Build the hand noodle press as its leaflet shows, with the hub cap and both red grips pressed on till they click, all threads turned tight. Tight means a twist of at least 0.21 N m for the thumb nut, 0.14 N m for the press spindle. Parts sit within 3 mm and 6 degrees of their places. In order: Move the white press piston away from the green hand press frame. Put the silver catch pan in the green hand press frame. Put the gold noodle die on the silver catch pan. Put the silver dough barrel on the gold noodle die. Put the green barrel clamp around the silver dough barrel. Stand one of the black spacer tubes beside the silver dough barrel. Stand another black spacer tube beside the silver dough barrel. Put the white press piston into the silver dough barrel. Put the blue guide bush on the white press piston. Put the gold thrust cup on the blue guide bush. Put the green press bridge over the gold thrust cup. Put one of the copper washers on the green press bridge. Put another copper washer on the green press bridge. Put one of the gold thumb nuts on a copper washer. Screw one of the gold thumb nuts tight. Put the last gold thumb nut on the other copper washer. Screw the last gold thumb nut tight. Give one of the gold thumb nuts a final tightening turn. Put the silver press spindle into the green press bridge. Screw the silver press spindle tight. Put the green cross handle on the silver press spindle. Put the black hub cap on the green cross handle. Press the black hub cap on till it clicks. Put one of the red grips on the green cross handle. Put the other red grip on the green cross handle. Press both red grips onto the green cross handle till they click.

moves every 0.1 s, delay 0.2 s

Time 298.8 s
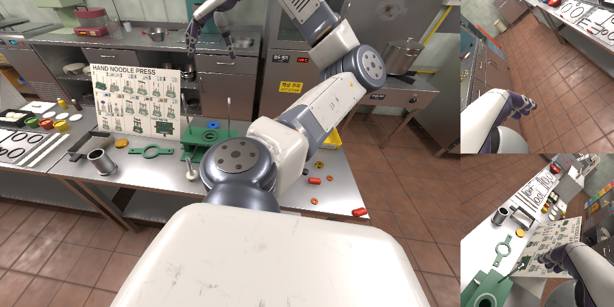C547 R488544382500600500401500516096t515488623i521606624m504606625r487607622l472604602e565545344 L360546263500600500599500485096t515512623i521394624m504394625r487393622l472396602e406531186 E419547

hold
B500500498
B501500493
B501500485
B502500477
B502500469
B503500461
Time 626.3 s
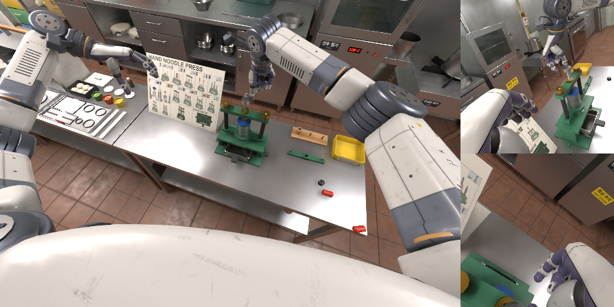C558 R521612379486594469537534587020t508524623i515574625m507544575r490540566l478539559e574565310 L428593374539590479415526454090t515506624i520401625m504401625r488401621l472401605e382576297 E509558

R490501495t505493501
R488500498t507496501
R489500502t509500501
R490500505t509503501
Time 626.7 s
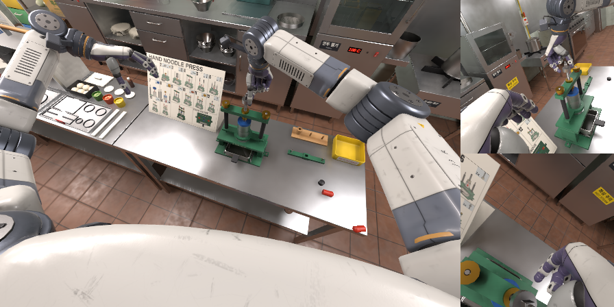C558 R518612377486594469536534587031t508513624i515574625m507544575r490540566l478539559e573566310 L428593374539590479415526454090t515506624i520401625m504401625r488401621l472401605e382576298 E509558

R492500508t508506500
R495500511t506509500
R499500512t503510500
R503501512t500511499
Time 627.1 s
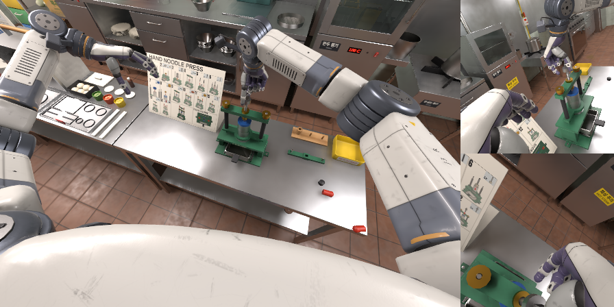C558 R515612378486594469536534587032t517511625i515574625m507544575r490540566l478539559e570565311 L428593374539590479415526454090t515506624i520401625m504401625r488401621l472401605e382576298 E509558

R507501510t498510499
R510501509t496510499
R513501506t495509499
R515501503t493507499
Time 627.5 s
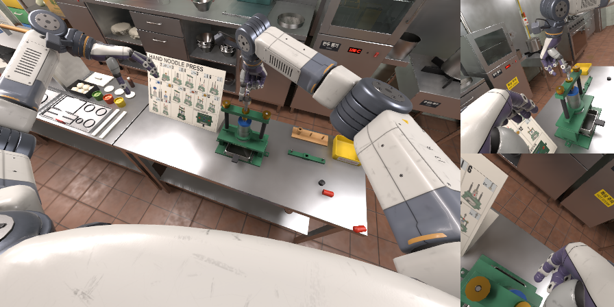C558 R516612382486594469537534587025t522519625i515574625m507544575r490540566l478539559e567564311 L428593374539590479415526454090t515506624i520401625m504401625r488401621l472401605e383576298 E509558

R515501499t491503499
R515502495t489500499
R511502491t488496500
R507502488t490492501
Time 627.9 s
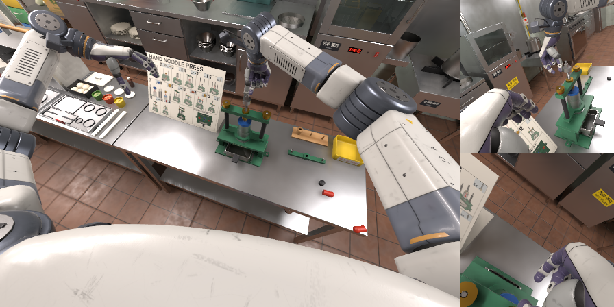C558 R520612383486594469537534587014t519530623i515574625m507544575r490540566l478539559e569564310 L428593374539589479415526454090t515506624i520401625m504401625r488401621l472401605e383576297 E509558

R502501489t493489501
R500500493t497487502
Rt500488502
Rt503491501
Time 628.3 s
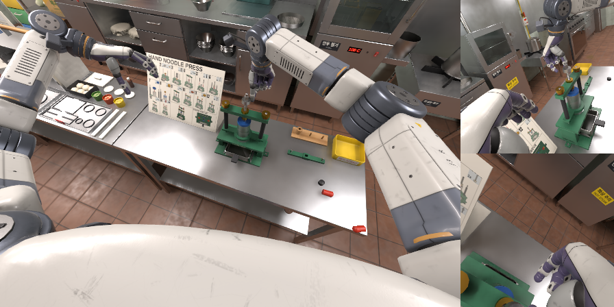C558 R521613380486594469537534587020t508524623i515574625m507544575r490540566l478539559e573566310 L428593374539590479415526454090t515506624i520401625m504401625r488401621l472401605e382576298 E509558

Rt505492501
Rt506493501
Rt508494501
Rt509495501
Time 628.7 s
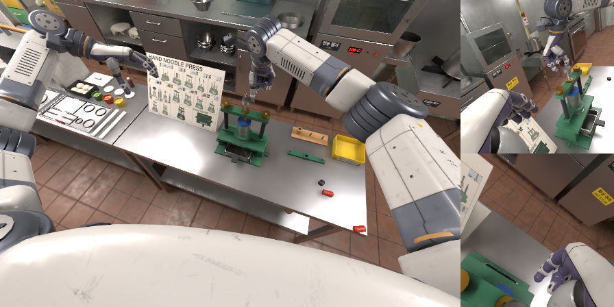C558 R522613380486594469537534587025t508519624i515574625m507544575r490540566l478539559e573566309 L428593374539590479415526454090t515506624i520401625m504401625r488401621l472401605e382576297 E509558

Rt510496501
Rt510496501
R495500496t511497501
R493500493t511497501
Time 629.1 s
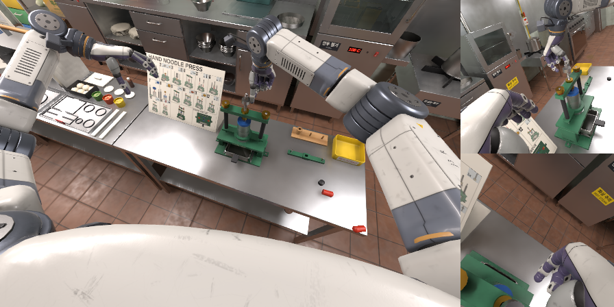C558 R522613380486594469536534587025t510518624i515574625m507544575r490540566l478539559e573566310 L428593374539590479415526454090t515506624i520401625m504401625r488401621l472401605e382576297 E509558

R490500491t512497501
R487500492
R485500495t513498500
R484500500t513500500
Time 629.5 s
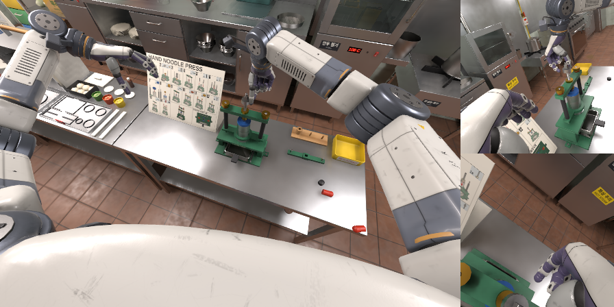C558 R520613377486594469536534587027t511516625i515574625m507544575r490540566l478539559e574567310 L428593374539590479415526454090t515506624i520401625m504401625r488401621l472401605e382576298 E509558

R486500504t512504499
R490501508t507508499
R494501509t503508499
R498501509t501506499
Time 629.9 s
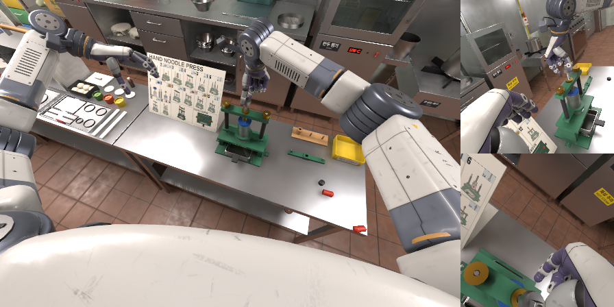C558 R516613378486594469536534587028t525516624i515574625m507544575r490540566l478539559e571566310 L428593374539590479415526454090t515506624i520401625m504401625r488401621l472401605e383576298 E509558

R500500509t499505500
R503500510t497503500
R505500509t495502500
R508500508t494501500
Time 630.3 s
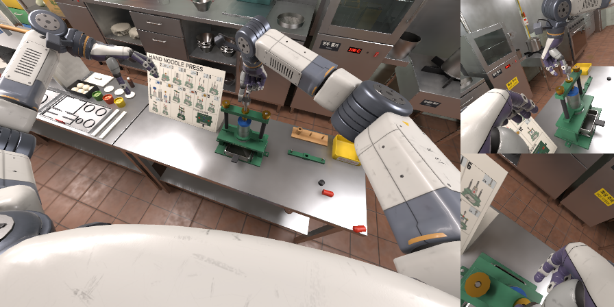C558 R515613381486594469537534587023t526520624i515574625m507544575r490540566l478539559e567566311 L428593374539590479415526454090t515506624i520401625m504401625r488401621l472401605e382576298 E509558

R510500504t492501500
R513500501t491501500
R513501497t489500500
R514501494t487498500e515500498
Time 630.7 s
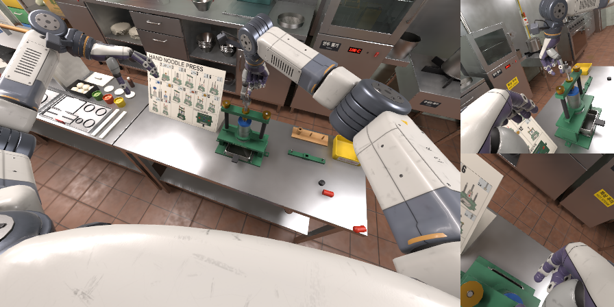C558 R518613383486594469537534587021t525523624i515574625m507544575r490540566l478539559e568565311 L428593374539589479415526454090t515506624i520401625m504401625r488401621l472401605e383576297 E509558

R511502490t485494501e516501497
R508502487t483490501e515501498
R500501485t487488501
R496501486t492487501
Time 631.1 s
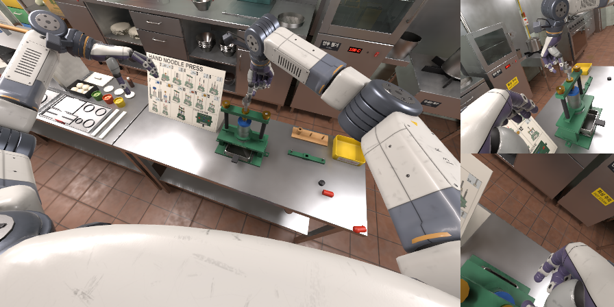C558 R522613381486594469537534586016t512528623i515574625m507544575r490540566l478539559e572565310 L428594374539590479415526454090t515506624i520401625m504401625r488401621l472401605e382576297 E509558

R492500490t498492500
R492501494
R491501497t506502500
R490501499t508504500
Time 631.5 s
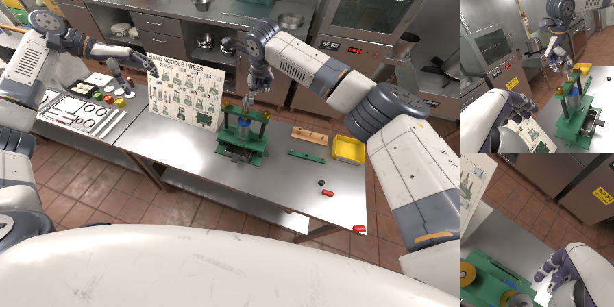C558 R520613377486594469537534587029t504515624i515574625m507544575r490540566l478539559e574566310 L428593374539590479415526454090t515506624i520401625m504401625r488401621l472401605e383576298 E509558

R489500501t510505501
R489500505t512506501
R491500509t513508501
R494500513t513510500
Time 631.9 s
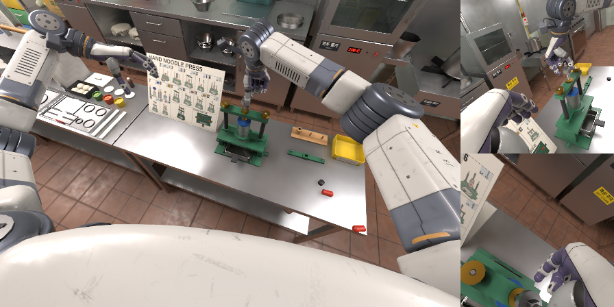C558 R517614377486594469536534587030t507514624i515574625m507544575r490540566l478539559e572566310 L428593374539590479415526454090t515506624i520401625m504401625r488401621l472401605e382576298 E509558

R499500514t509513499
R504500513t504514498
R508500510
R510500508t498506499
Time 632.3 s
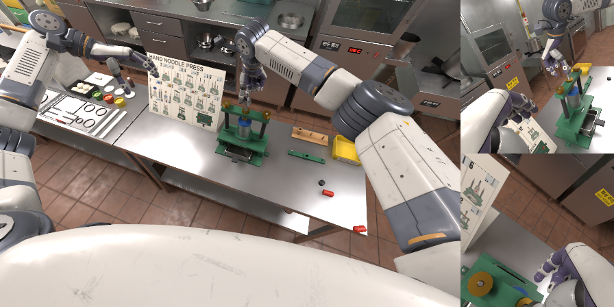C558 R515614381486594469536534587023t523521624i515574625m507544575r490540566l478539559e567565311 L428593374539590479415526454090t515506624i520401625m504401625r488401621l472401605e383576297 E509558

R511500505t496502500
R512500502t494500500
R513501498t493498501
R512501494t491495501
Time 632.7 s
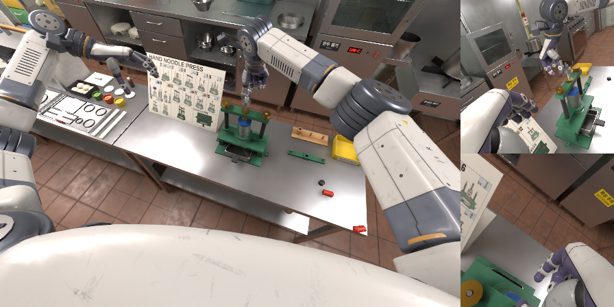C558 R518614383486594469537534587017t524527623i515574625m507544575r490540566l478539559e568565311 L428593374539590479415526454090t515506624i520401625m504401625r488401621l472401605e383576297 E509558

R510501490t489493501
R507501488t488489501
R503502486t486486502
R499502485t485482502
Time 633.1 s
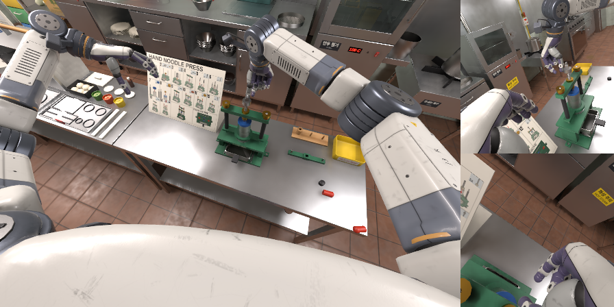C558 R521613381486594469537534586011t522533622i515574625m507544575r490540566l478539559e572566309 L428594374539589479415526454090t515506624i520401625m504401625r488401621l472401605e382576297 E509558

R493502486t490479502
R489501489t497482501
R488501495
R489501499t506500501
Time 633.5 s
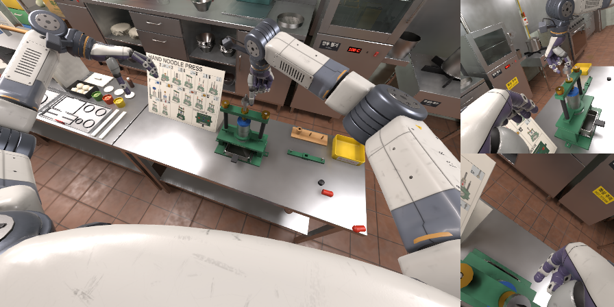C558 R520614377486594469537534587030t506514624i515574625m507544575r490540566l478539559e574567310 L428593374539590479415526454090t515506624i520401625m504401625r488401621l472401605e382576298 E509558

R491501497t508507500
R494500491t508509500
R496499491501500499500t507510500
R498498495503500499500
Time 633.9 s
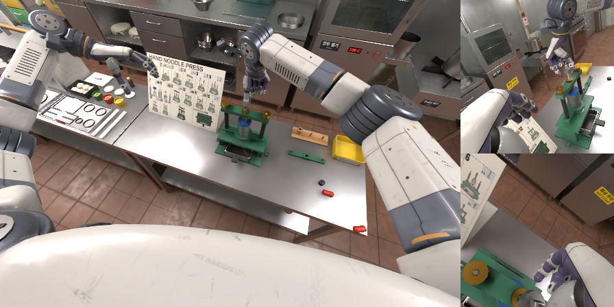C558 R516614375486594469536534587028t513516624i515574625m507544575r490540566l478539559e573568309 L428593374539590479415526454090t515506624i520401625m504401625r488401621l472401605e382576297 E509558

R498496498506500497500t501502500e506496499
R499494498509500496500t499500500e508495499
R499492498513500495500t499499500e508494500
R499492496515500494500t499499500
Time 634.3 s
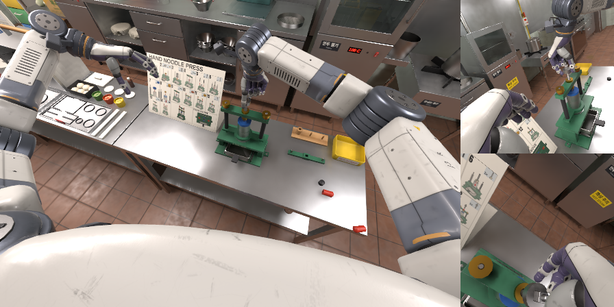C558 R516613374489596474537529588023t516521624i515574625m507544575r490540566l478539559e574568309 L428593374539590479415526454090t515506624i520401625m504401625r488401621l472401605e382576297 E509558

R499492496515500494500
R499493497513500494500
R499495499510500496500
R499497499507500497500
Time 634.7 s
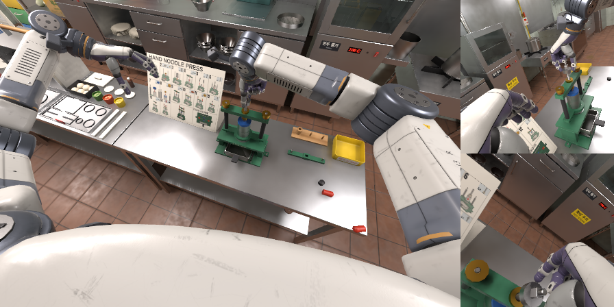C558 R516611374496600492539509592024t515520624i515574625m507544575r490540566l478539559e577566309 L428593374539590479415526454090t515506624i520401625m504401625r488401621l472401605e382576298 E509558

hold
hold
R500500500
hold
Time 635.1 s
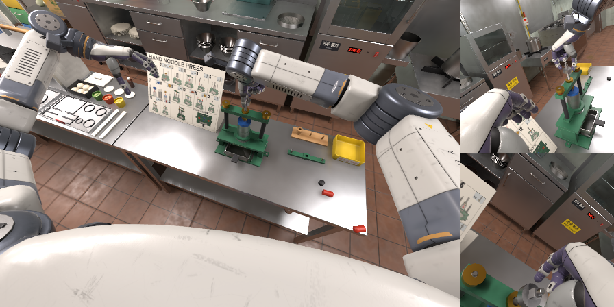C558 R516610374500600500539500592024t515520624i515574625m507544575r490540566l478539559e578565309 L428593374539590479415526454090t515506624i520401625m504401625r488401621l472401605e382576298 E509558

hold
Ri500501500
Rt500494501i501508502m499501505
Rt500483501i503517502m498507527
Rt500478501i506525500m498532546
Rt500478498i506522497m500553541
Rt500483497i506514497m500548522
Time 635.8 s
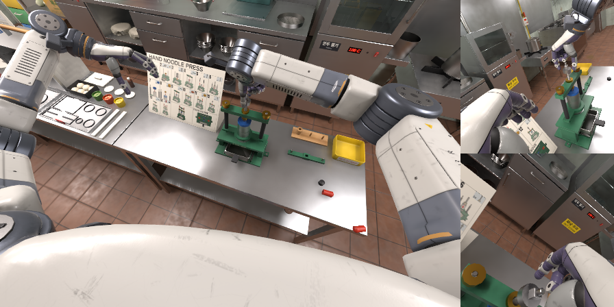C558 R516609374500600500539500592042t515509626i517587627m506546593r490540566l478539559e578565309 L428593374539590479415526454090t515506624i520401625m504401625r488401621l472401605e382576298 E509558

Rm503533505
Rm501515500
hold
hold
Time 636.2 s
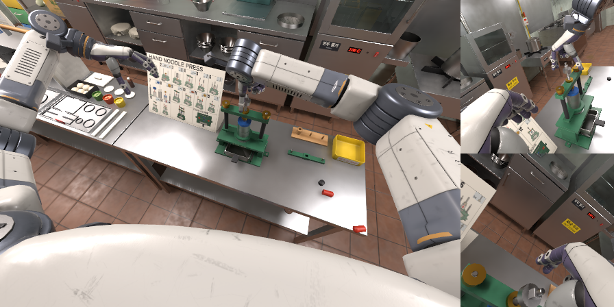C558 R516610374500600500539500592096t515488623i524603625m506602626r490540566l478539559e578565309 L428593374539590479415526454090t515506624i520401625m504401625r488401621l472401605e382576298 E509558

R500500500500498500500t500501500
R500500500500495500500i500501500
R500500500500490500500t500503501i500499500m500497500
R500500500500485500500t500504501i500496500m500495500
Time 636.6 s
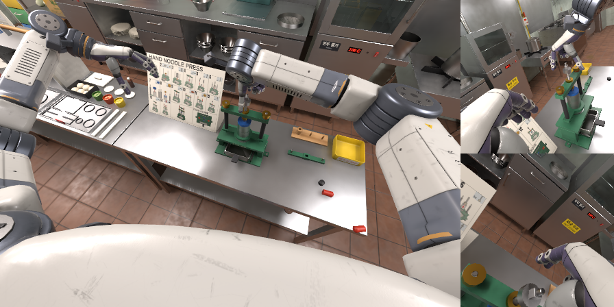C558 R515609374500600500538500593096t515488623i524604625m506606625r490540566l478539559e579565308 L428593374539590479415526454090t515506624i520401625m504401625r488401621l472401605e382576298 E509558

R501500500500481500500t500505501i500498500m500499500
R500500500500479500500t500510502i500497501m500498501r500500499
R501500500500479500500t500503500i500497500m500495500e518497494
R500500500500478500500t500507501i500495501m500495500
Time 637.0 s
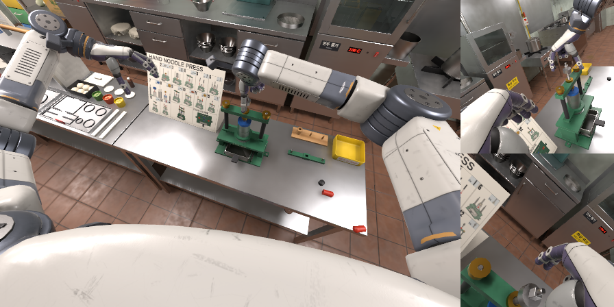C558 R515609374500600500522500598094t515493624i524601625m506602625r490540566l478539559e583566307 L428593374539590479415526454090t515506624i520401625m504401625r488401621l472401605e382576298 E509558

R500499501500478500500t500501499i500497499
R500500501500478501500t500503500i500496500m500495500
R500500500500479501500
R501501500500479501500t500504500i500495500m500495500
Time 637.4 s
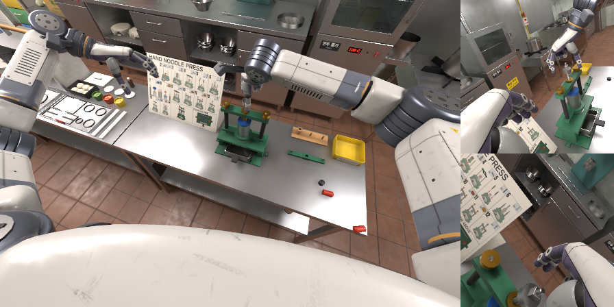C558 R515609374501600500490500599082t515500625i524596625m506598625r490540566l478539559e589565305 L428593374539590479415526454090t515506624i520401625m504401625r488401621l472401605e382576298 E509558

R500500500500478500500m500495500
R500500500500478500500i500496500m500495500
R500499500500478500500t500503500i500496500m501495500
R500500500500479500500t500503500i500495500m501495500
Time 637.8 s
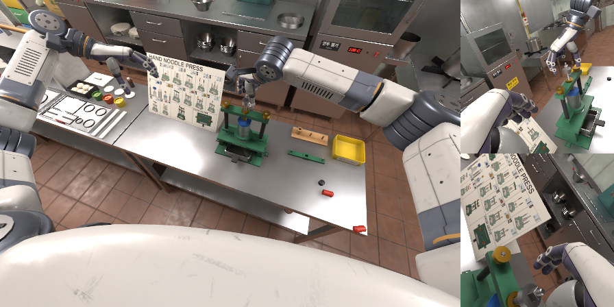C558 R515609374500600500462500593073t515503625i524590625m506591625r490540566l478539559e593566303 L428593374539590479415526454090t515506624i520401625m504401625r488401621l472401605e382576298 E509558

R501500500500479500500t500503500i500495500m500495500e504499498
R500501500500479501500t500503500i500495500m500495500
R500500500500478501500t500503500i500496500m500496500
R500500500500479500500t500503500i500495500m500495500
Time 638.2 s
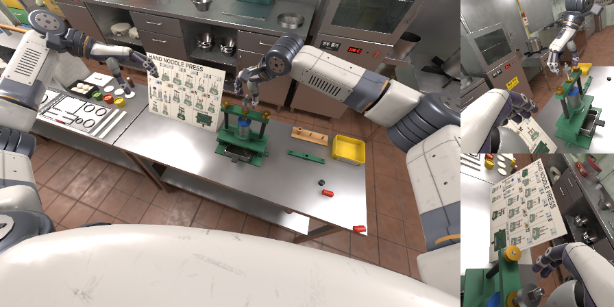C558 R515609374500600500438500579064t515506625i524585625m506585625r490540566l478539559e594566302 L428593374539590479415526454090t515506624i520401625m504401625r488401621l472401605e382576298 E509558

R500500500500483500500t500504500
R500502500500487500500t500509500i500495500m500495500
R500503500500492500500t500507499m500496499
R500504500500496500500t500503500i500496500m500495500
